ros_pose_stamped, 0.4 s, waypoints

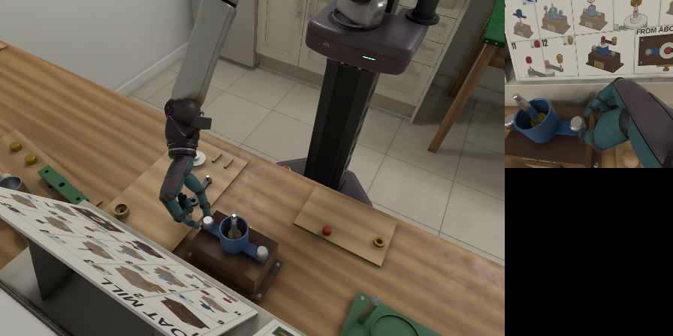R 701 -54 107, 11 69 -71, 99 -17 0, 10, tips 11 26 125, 16 60 125, 6 44 74, -10 40 66, -21 39 59. Base. Camera 1005 242 730, -58 -33 -74, -52 85 3
pose: {position: {x: 0.7009, y: -0.0545, z: 0.1069}, orientation: {x: -0.706, y: -0.597, z: -0.290, w: 0.247}}
gripper: {position: 0.0103}
thumb: {thumb_x: 0.0114, thumb_y: 0.0264, thumb_z: 0.1247}
index: {index_x: 0.0157, index_y: 0.0597, index_z: 0.1245}
middle: {middle_x: 0.0063, middle_y: 0.0437, middle_z: 0.0742}
ring: {ring_x: -0.0098, ring_y: 0.0402, ring_z: 0.0659}
little: {little_x: -0.0212, little_y: 0.0392, little_z: 0.0593}
base: {forward: 0.0000, left: 0.0000, turn_left: 0.000}

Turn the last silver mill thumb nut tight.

pose: {position: {x: 0.6862, y: -0.0288, z: 0.1049}, orientation: {x: -0.707, y: -0.595, z: -0.292, w: 0.246}}
gripper: {position: 0.0027}
thumb: {thumb_x: 0.0181, thumb_y: 0.0358, thumb_z: 0.1234}
index: {index_x: 0.0149, index_y: 0.0614, index_z: 0.1251}
middle: {middle_x: 0.0061, middle_y: 0.0440, middle_z: 0.0737}
ring: {ring_x: -0.0098, ring_y: 0.0402, ring_z: 0.0660}
little: {little_x: -0.0209, little_y: 0.0392, little_z: 0.0595}
base: {forward: 0.0000, left: 0.0000, turn_left: 0.001}
